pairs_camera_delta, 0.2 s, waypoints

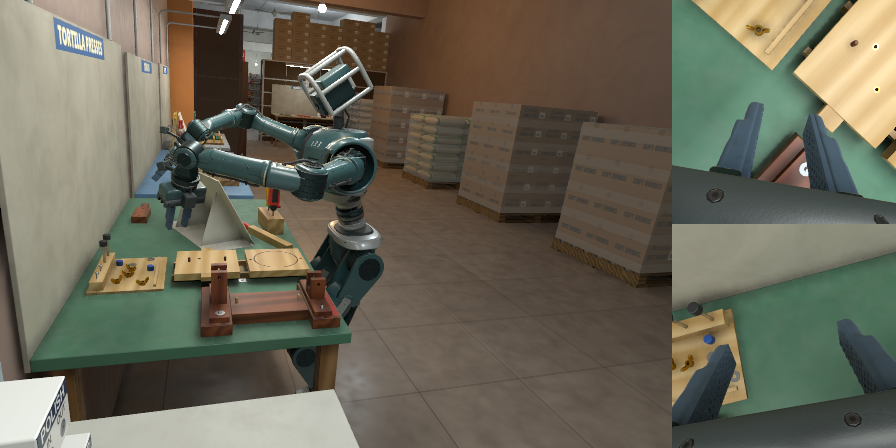R -621 -172 1505, -69 73 4, -26 -30 92, 82. L -430 -2 1167, -33 81 49, 69 -15 71, 33. Base. Camera 1387, 8 -95 -29

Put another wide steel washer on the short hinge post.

R: position x=+0 y=+0 z=+0 rotation rx=-0.4 ry=+0.2 rz=-0.1 | L: position x=-33 y=-15 z=+39 rotation rx=+0.6 ry=-6.9 rz=-1.5 | base forward=+0 left=+0 turn_left=+0.0
